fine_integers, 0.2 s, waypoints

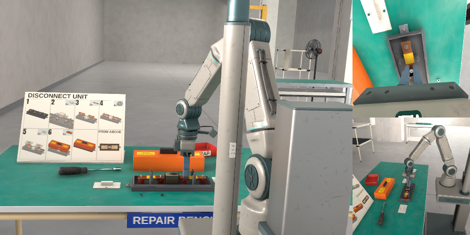R 435 163 901, 0 0 -100, -99 12 0, 9. Base. Camera -860 357 1339, 98 -12 -18, -11 -99 4
43477,16312,90136,20814,-23497,-60,899,0,0,0

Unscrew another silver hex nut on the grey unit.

43779,16401,90126,26097,-17579,-29,3,4,3,0
